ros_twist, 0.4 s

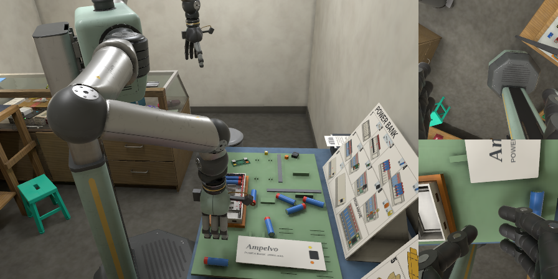R 204 -492 72, 3 5 -100, -48 -87 -6, 25, tips 0 -22 145, 23 21 147, 0 21 146, -23 21 146. L 414 298 302, 0 0 -100, 0 -100 0, 126, tips 0 76 145, 23 -74 147, 0 -74 147, -23 -74 147. Base. Camera 0 -1123 735, 26 83 -50, 94 -34 -7

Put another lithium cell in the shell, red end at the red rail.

right_twist: {linear: {x: -0.075, y: -0.135, z: -0.020}, angular: {x: -0.10, y: 0.05, z: 0.00}}
right_gripper: {position: 0.026}
right_thumb: {thumb_x: 0.000, thumb_y: 0.000, thumb_z: 0.000}
right_index: {index_x: 0.000, index_y: 0.000, index_z: 0.000}
right_middle: {middle_x: 0.000, middle_y: 0.000, middle_z: 0.000}
right_ring: {ring_x: 0.000, ring_y: 0.000, ring_z: 0.000}
left_twist: {linear: {x: 0.000, y: 0.000, z: 0.000}, angular: {x: 0.00, y: 0.00, z: 0.00}}
left_gripper: {position: 0.126}
left_thumb: {thumb_x: 0.000, thumb_y: 0.000, thumb_z: 0.000}
left_index: {index_x: 0.000, index_y: 0.000, index_z: 0.000}
left_middle: {middle_x: 0.000, middle_y: 0.000, middle_z: 0.000}
left_ring: {ring_x: 0.000, ring_y: 0.000, ring_z: 0.000}
cmd_vel: {linear: {x: 0.000, y: 0.000}, angular: {z: 0.000}}
